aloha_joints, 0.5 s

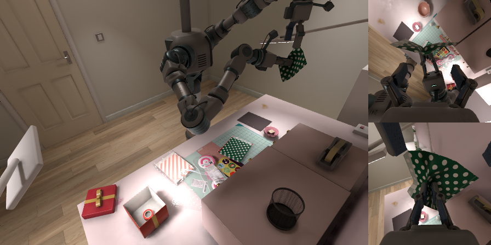R joints 60 45 -42 132 -133 60 -144, 506 -73 514, 73 62 -27, 65 -76 -1, 11. L joints 128 -13 -106 36 -49 106 71, 507 -88 591, -1 0 -100, 36 -93 0, 96. Torso joints 438. Base. Camera 529 -957 817, -44 67 -60, 87 49 -9
[2.226, -0.221, -1.848, 0.634, -0.860, 1.841, 1.235, 1.00, 1.045, 0.781, -0.728, 2.301, -2.313, 1.054, -2.508, 0.11, 0.438, 0.000, 0.000, 0.000]

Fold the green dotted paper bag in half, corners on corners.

[2.234, -0.229, -1.876, 0.622, -0.833, 1.840, 1.553, 1.00, 1.109, 0.779, -0.705, 2.289, -2.248, 1.076, -2.511, 0.10, 0.438, 0.000, 0.000, 0.000]
